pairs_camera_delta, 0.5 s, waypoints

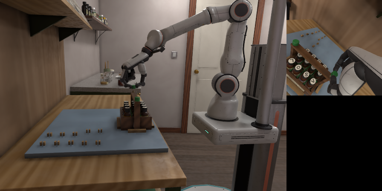R -54 -36 1081, -2 98 21, -95 5 -30, 7, tips 24 46 154, 26 83 157, 9 64 89, -14 60 80, -31 59 73. Base. Camera 365, 2 -98 -21

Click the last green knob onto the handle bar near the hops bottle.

position x=+0 y=+10 z=+2 grip=-7 thumb thumb_x=+1 thumb_y=+9 thumb_z=-3 index index_x=+1 index_y=-8 index_z=-4 middle middle_x=+0 middle_y=+0 middle_z=+0 ring ring_x=+0 ring_y=+0 ring_z=+0 little little_x=+1 little_y=+0 little_z=+0 | base forward=+0 left=+0 turn_left=+0.0
